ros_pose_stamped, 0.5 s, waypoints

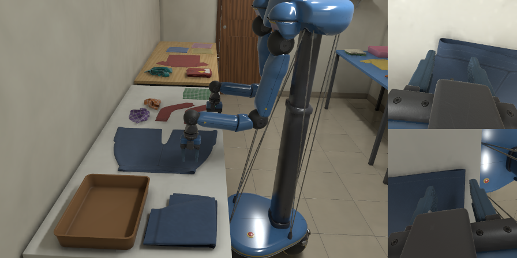R 323 -193 79, 0 0 -100, -100 -2 0, 54. L 461 265 88, 2 1 -100, 100 -4 2, 54. Base. Camera 448 1634 950, 0 -89 -45, -100 -1 2
right_pose: {position: {x: 0.3230, y: -0.1930, z: 0.0785}, orientation: {x: 0.716, y: -0.699, z: 0.000, w: 0.003}}
right_gripper: {position: 0.0541}
left_pose: {position: {x: 0.4613, y: 0.2645, z: 0.0880}, orientation: {x: 0.722, y: 0.691, z: 0.009, w: 0.003}}
left_gripper: {position: 0.0541}
base: {forward: 0.0000, left: 0.0000, turn_left: 0.000}

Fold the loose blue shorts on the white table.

right_pose: {position: {x: 0.3206, y: -0.1762, z: 0.0716}, orientation: {x: 0.667, y: -0.745, z: 0.000, w: 0.001}}
right_gripper: {position: 0.0511}
left_pose: {position: {x: 0.4560, y: 0.2527, z: 0.0723}, orientation: {x: 0.718, y: 0.696, z: 0.000, w: -0.001}}
left_gripper: {position: 0.0510}
